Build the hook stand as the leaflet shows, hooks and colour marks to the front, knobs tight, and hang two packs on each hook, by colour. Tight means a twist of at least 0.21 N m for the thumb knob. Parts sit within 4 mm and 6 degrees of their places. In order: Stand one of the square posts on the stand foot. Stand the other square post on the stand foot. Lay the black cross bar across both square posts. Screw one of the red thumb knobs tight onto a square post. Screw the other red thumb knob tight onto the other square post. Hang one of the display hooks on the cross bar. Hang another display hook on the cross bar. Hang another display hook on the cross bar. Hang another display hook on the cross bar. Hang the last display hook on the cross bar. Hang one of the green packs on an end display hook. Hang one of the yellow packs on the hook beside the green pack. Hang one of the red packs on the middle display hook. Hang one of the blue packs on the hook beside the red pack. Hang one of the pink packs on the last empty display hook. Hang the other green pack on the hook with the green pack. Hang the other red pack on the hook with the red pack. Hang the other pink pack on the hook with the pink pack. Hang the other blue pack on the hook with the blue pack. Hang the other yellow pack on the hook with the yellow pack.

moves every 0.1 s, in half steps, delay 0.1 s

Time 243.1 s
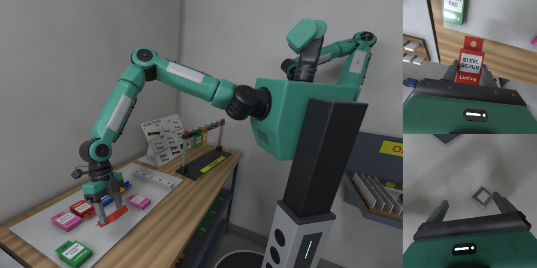C518 R656514543569557544433574508110e705448520 L445613371529594480537509593054e448496443

L600462502481498465500e509488534
L598462505481496465500e508490528
L595462509480496466500e508488519
L591464511481498467500e507488517
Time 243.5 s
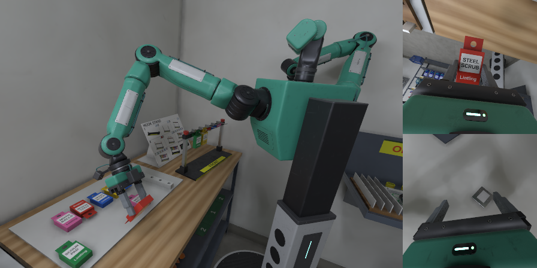C518 R656514543569557544433574508110e705448520 L468604373554577468537512592054e451492451

L589464514482498466500e505496518
L585464516480496466500e503500519
L583464520480496466500e503502514
L579466522481496467500e502502508
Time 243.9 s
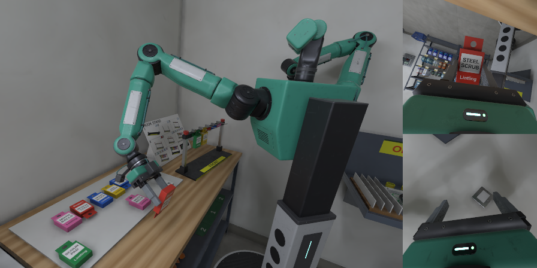C518 R656514543569557544433574508110e705447520 L486597378572556460539515591054e452491454

L576468524481496467500e498504501
L575468526482496466500e496504493
L572468530482496466500e494504485
L569470532481496467500e491506475
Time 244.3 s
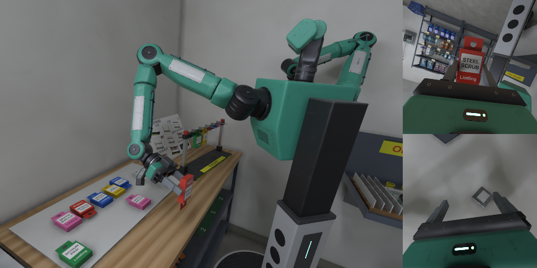C518 R656514543569557544433574508110e705448520 L500591383583534456540517590054e451491454

L566470535481496467500e490512472
L563472539482496466500e489524479
L560472541482496469500e488528468
L558472542481496467500e485532458
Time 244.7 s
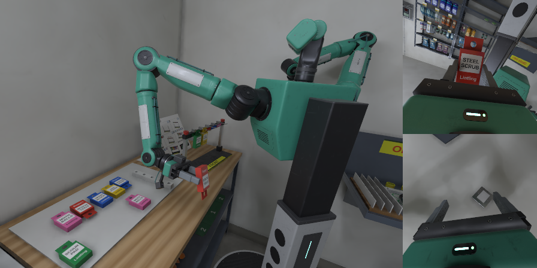C518 R656514543569557544433574508110e705448520 L513585392589506455543519588054e450495449

L554476542481496467500e483540455
L553476545481496467500e485548440
L550478548483496468500e487556432
L548480552483496468500
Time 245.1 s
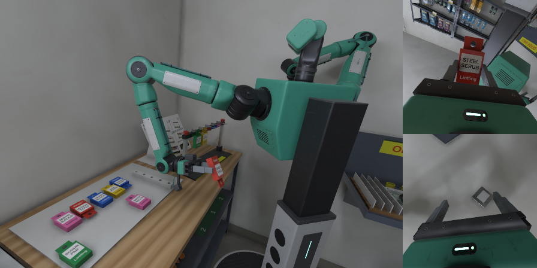C518 R656514543569557544433574508110e705447520 L524579402588477458546520586054e447503438

L544480554481496467500
L542480555481496467500
L540482556481494467500
L537484557479494468500
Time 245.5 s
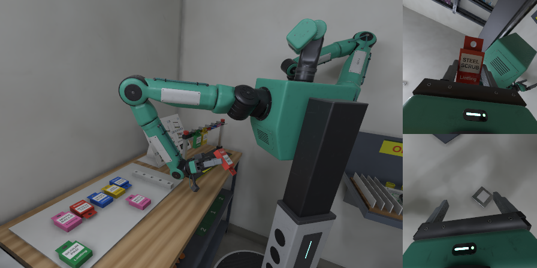C518 R656514543569557544433574508110e705447520 L533575415580451465549519585054e445519422

L533486559481496467500
L532488560481496467500
L529490564481496467500
L528490567481496467500
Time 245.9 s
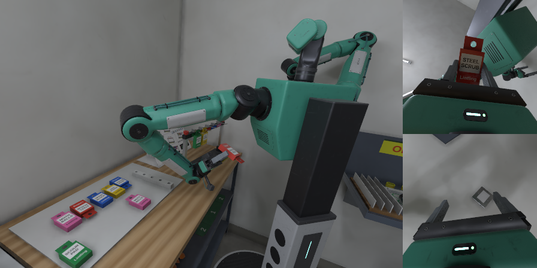C518 R656514543569557544433574508110e705447520 L539573428565428476552518584054e453543400

L525492568479496468500
L522494568480496470500
L520496568480496470500
L519498571479496468500
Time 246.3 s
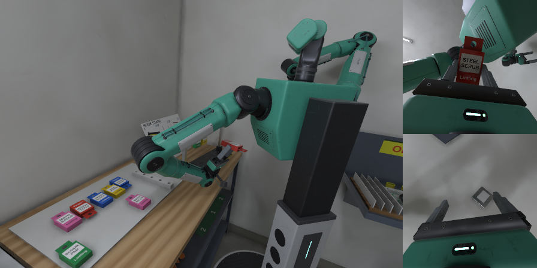C518 R656514543569557544433574508110e705447520 L544571446543410490554516582054e469572392

L517500570481496467500e567588494
L513502572481496467500e570582500
L512504575479496468500e564574509
L510506576479496468500
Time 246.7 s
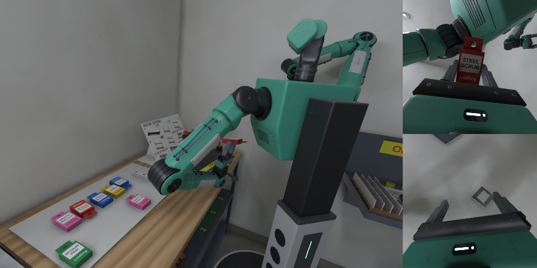C518 R656514543569557544433574508110e705447520 L546572460522402501556514582054e480586392

L509508577479496468500
L509508581478492471500
L510510583476490472500
L504512581476490472500
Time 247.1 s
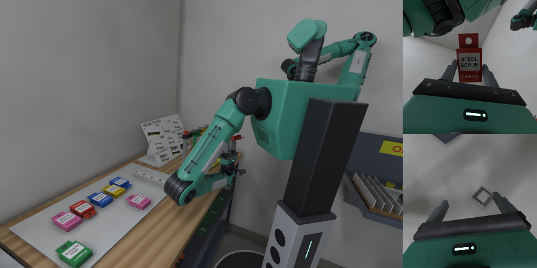C518 R656514543569557544433574508110e705447520 L547574479493402516559509581059e496603399

L501516579477494469492
L498518578477496469500
L496520579479496468500
L494520580479496468500
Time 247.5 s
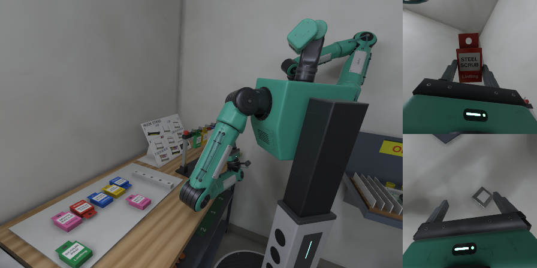C518 R656514543569557544433574508110e705447520 L546578497469410530558507581059e509613406

L494522580479496468500e569534529
L494524580479496468500
L492526579479498468500
L490526580481498467500
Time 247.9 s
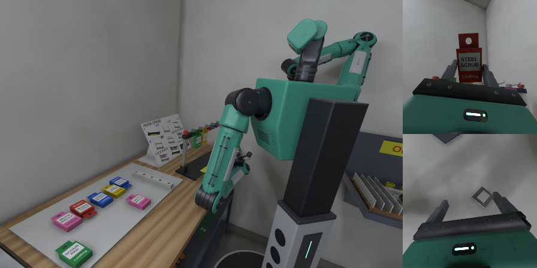C518 R657514543569557544433574508110e705448520 L544582512450423539557504582059e521618411

L487530579479496468500
L487532579479496468500
L487534579479498468500
L485532575482498469500
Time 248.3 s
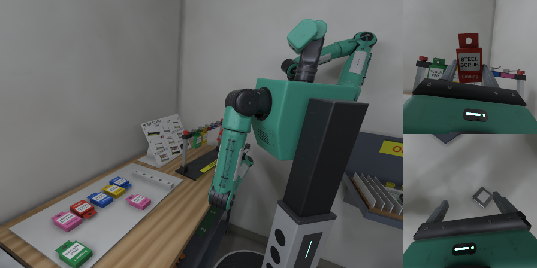C518 R657514543569557544433574508110e705448520 L541590533430446548556501583059e538623423

L489526560484498474500
L490518541486498482500
L494510519
L497502504
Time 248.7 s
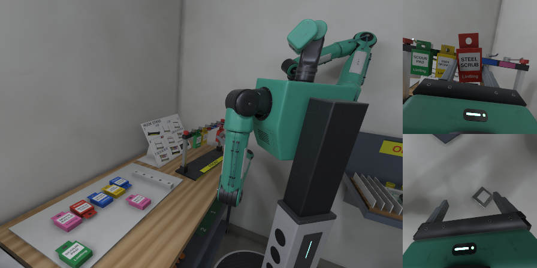C518 R657514543569557544433574508110e705447520 L539594543423461551555500584059e545624429

L498500496500500500500
L498498496
hold
hold
L496500497
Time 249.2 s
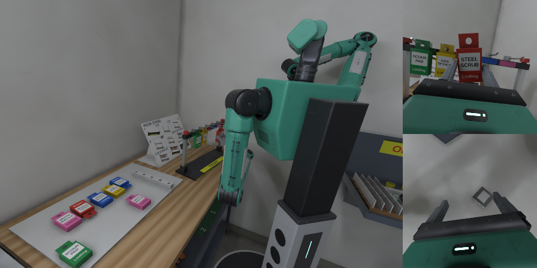C518 R657514543569557544433574508110e705448520 L539594543423461551555500584059e545624429

hold
hold
L498498496
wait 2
L501504497486496498507
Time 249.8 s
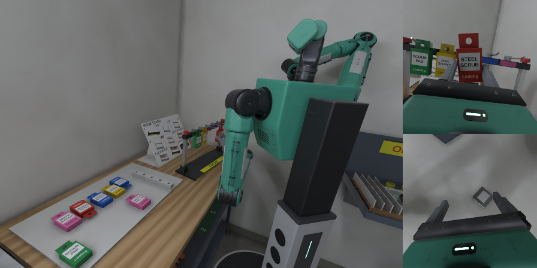C518 R657514543569557544433574508110e705448520 L539594543423461551555500584059e545624429

L501508497472492499500
L503508496468490499500
L503506496470490500500
L501504497482494500500
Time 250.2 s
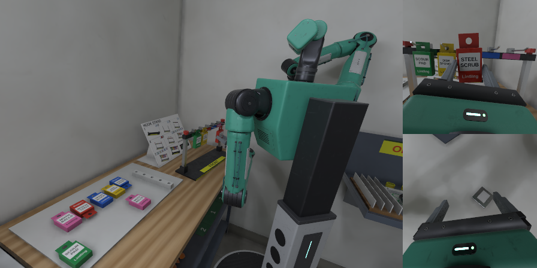C518 R657514543569557544433574508110e705448520 L539596543420470552551514585060e551624427

L499502498494498501507
hold
hold
L488496504
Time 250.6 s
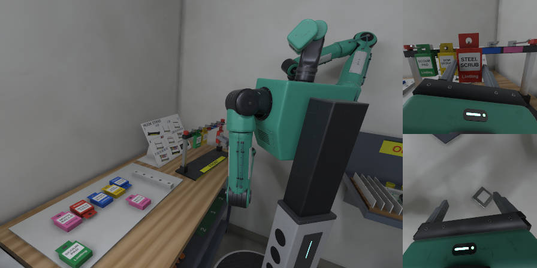C518 R657514543569557544433574508110e705448520 L539597543419475552548521585060e554623426

L479496511
L473496514501502497500
L473500514
L477504512
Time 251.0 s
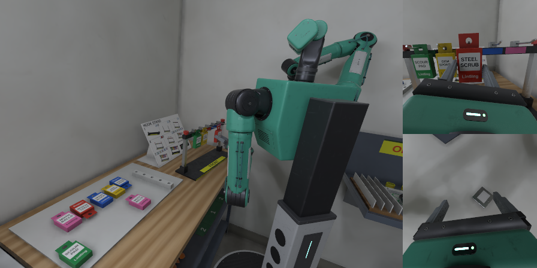C518 R657514543569557544433574508110e705448520 L535596545419475553549521585060e552624428

L479506511
L479506511
L477506512
L474504516
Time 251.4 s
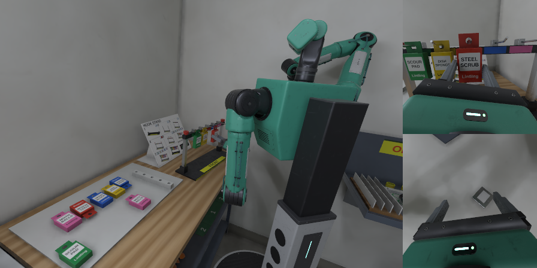C518 R657514543569557544433574508110e705448520 L530598548419475553549520585060e549624431

L473500517
L475500513
L482504509
L490502503
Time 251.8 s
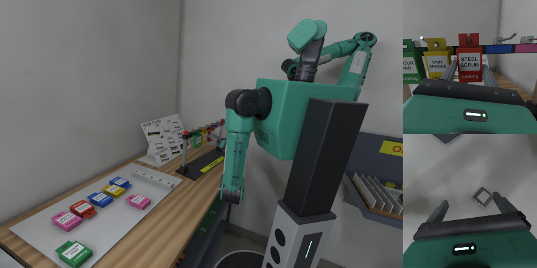C518 R657514543569557544433574508110e705448520 L525599552419475553549520585060e547624433

L496500500
L499498498e491500505
hold
hold
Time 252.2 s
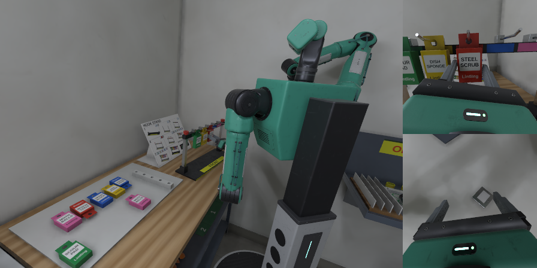C518 R657514543569557544433574508110e705447520 L524599552419475553549520585060e546624433

L499498498500500500510
L499498498500500500508
hold
hold
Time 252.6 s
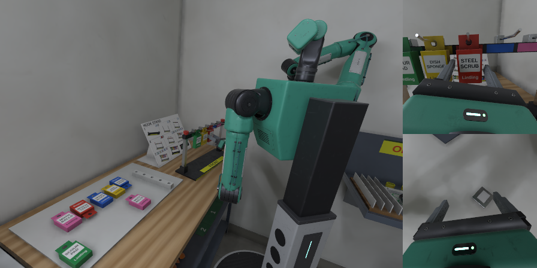C518 R657514543569557544433574508110e705447520 L524599552419476553549521585070e546624434

L502500495
L513500486
L530498475
L542500460
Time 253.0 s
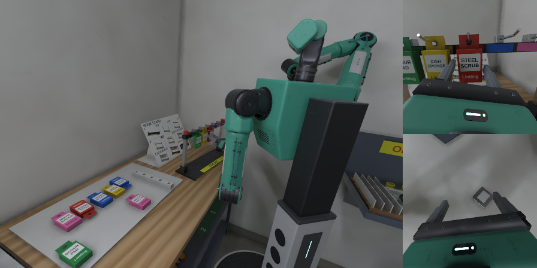C518 R657514543569557544433574508110e705447520 L526599551419476553549521585068e547624432

L545504445499500498500
L528512424497498495500
L506520409498498492500
L490524399497498490500
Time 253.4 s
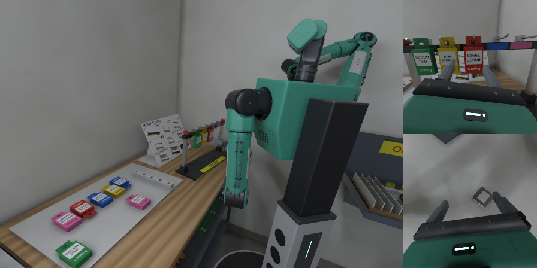C518 R657514543569557544433574508110e705447520 L534601538418479553549520585068e551622417

L484524396496498488500e483474403
L481524395495496487500e479468405
L477524397494496485500e479462405
L470524396494496485500e477456404
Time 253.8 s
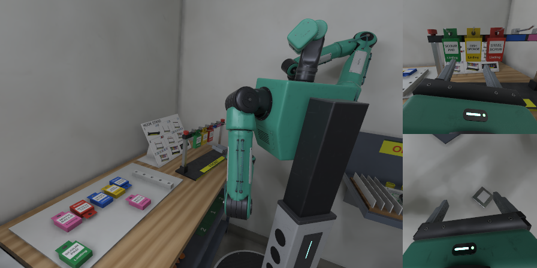C518 R657514543569557544433574508110e705447520 L532606518416487553550519585068e548618401

L465522399494496485500
L459520400493496483500
L452518403492496481497
L445518407492496481500
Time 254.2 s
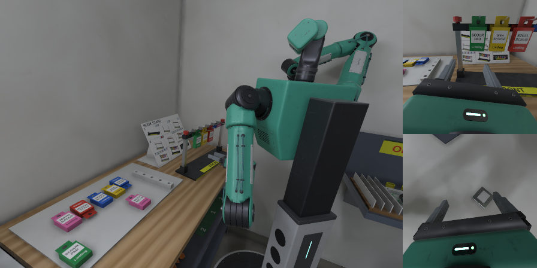C518 R657514543569557544433574508110e705447520 L524611493414502551550516585068e540603375

L438518413492496480500
L431516416491494478500
L426514424491494478500e436422443
L421514431491494478500e426420453
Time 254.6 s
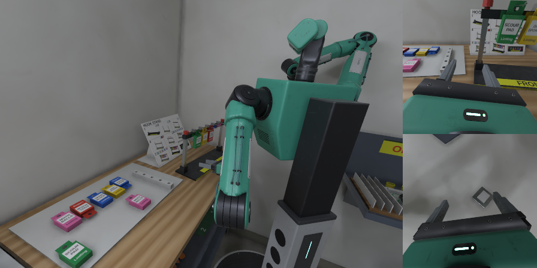C518 R656514543569557544433574508110e705447520 L510615474414519548550513585065e528586359

L415514436491494478500
L409512442491496478500
L412510449491496478500e417406480
L438506467493496483500e420430502
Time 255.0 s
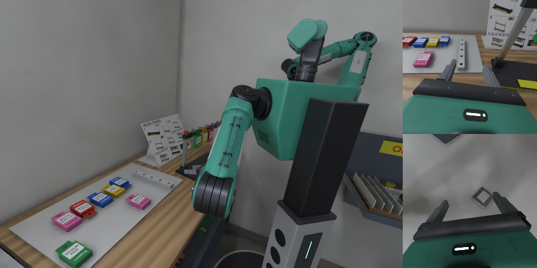C518 R656514543569557544433574508110e705448520 L491618460418536544550510586065e510565352

L464504483497496490500e418454520
L479504491499498494500e383458552
L480504492497498495500e344448591
L477502491497498495500e347442609
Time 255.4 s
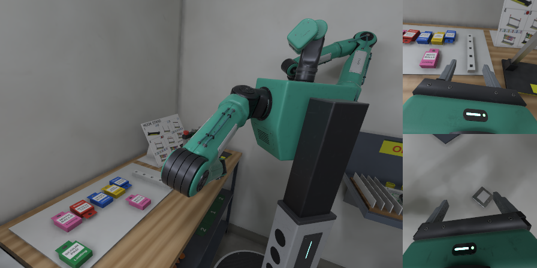C518 R657514543569557544433574508110e705448520 L484620456420544542549508587065e484554362

L475502491498498496500e376444608
L478502489498498496500e403450603
L480500488497498495500e421450600
L476500488497498495500e424444614
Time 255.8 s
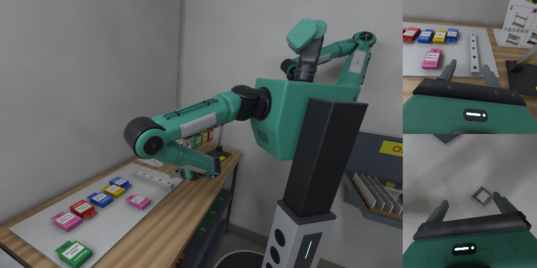C518 R656514543569557544433574508110e705447520 L479620455421547540549508587065e465545379

L466502486495498491500e423430646
L457504487494498489500e433422669
L456506485494498489500e454430662
L450506483494496489500e477428641
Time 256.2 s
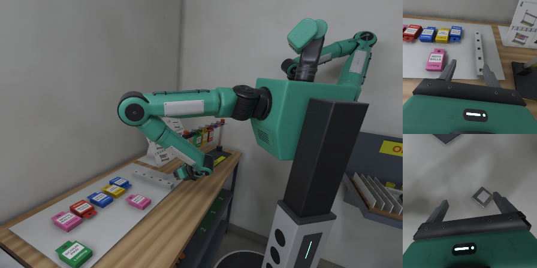C518 R656514543569557544433574508110e705447520 L470622451425554538549507587065e446526418

L431508475492496484500e493410625
L412510470492496480500e507398596
L405512471492494480500e513402554
L411514472490494481500e515420508
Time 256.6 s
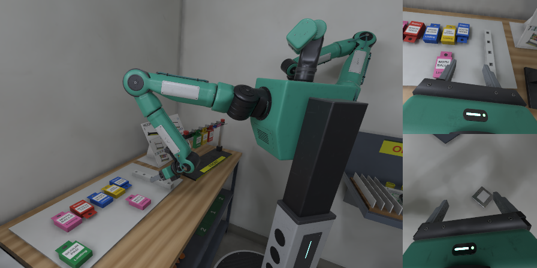C518 R656514543569557544433574508110e705447520 L457624447430563534548505588065e445511436

L414514473491496482500e515432468
L418514473492496481500e515444442
L416516474492494480500e514456436
L412518474492496480500e513472434
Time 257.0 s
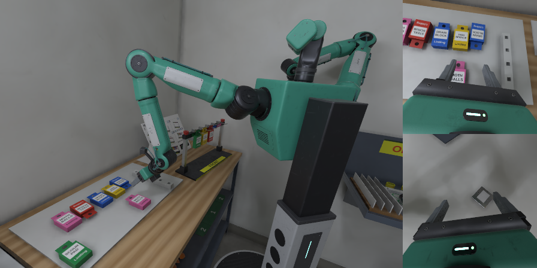C518 R656514543569557544433574508110e705448520 L437627441440575528545503589065e449496432

L408522471491496478500e511488435
L408526471491496478500e508504437
L411526472491496478500e503518446
L416526469492496480500e500530457
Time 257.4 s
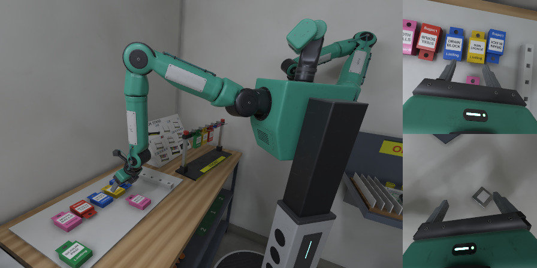C518 R656514543569557544433574508110e705447520 L415634434454586521543501590065e451494415

L430522474493496483500e498534467
L451516480493498488500e497530477
L473508487496498493500
L490500494
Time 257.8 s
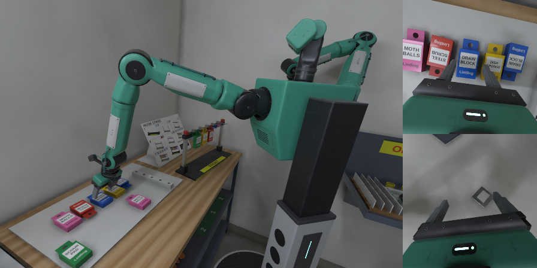C518 R656514543569557544433574508110e705447520 L401638429464592516541501591065e451500409

hold
hold
hold
hold
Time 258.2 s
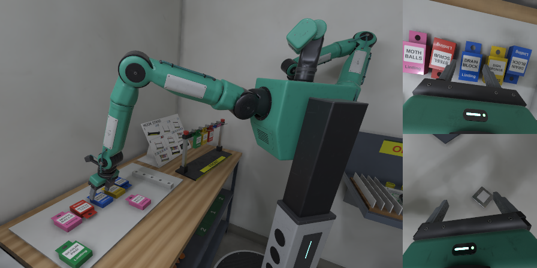C518 R656514543569557544433574508110e705447520 L400639428464592515541501591065e451501409

hold
L504498500
hold
hold
hold
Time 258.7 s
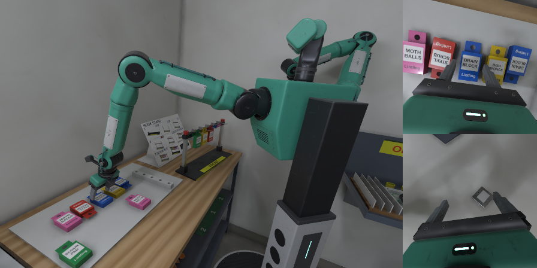C518 R656514543569557544433574508110e705447520 L400639428464592515541501591065e451501409

hold
L504502498
L504506498
L504508500
L503508501
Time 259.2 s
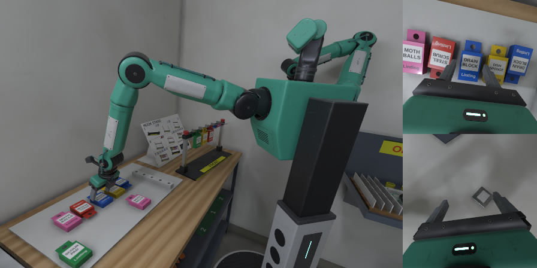C518 R656514543569557544433574508110e705447520 L400640428464592515541501591065e451502409

L503508501
L504508498
L504510498
L502510499
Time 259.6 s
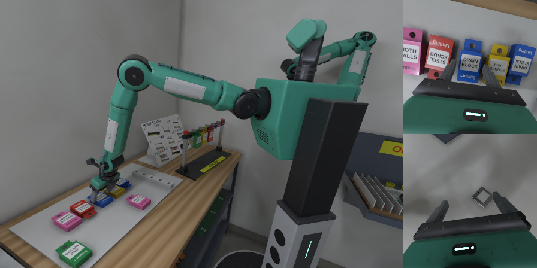C518 R656514543569557544433574508110e705447520 L401643429464592515541501591065e450504410

L502508499
L501508497
L503508496
L504508498
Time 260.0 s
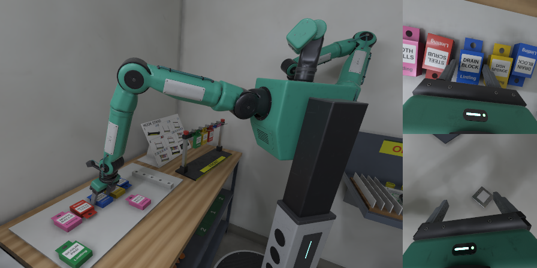C518 R656514543569557544433574508110e705447520 L400645429464592515541501591065e450506410

L502508499
L502508499
L502504499
hold
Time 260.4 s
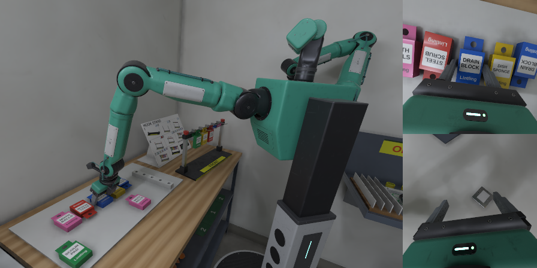C518 R656514543569557544433574508110e705447520 L401647429464592515541501591065e449508410

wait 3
L504498498500500500497
hold
L502498499500500500497
hold
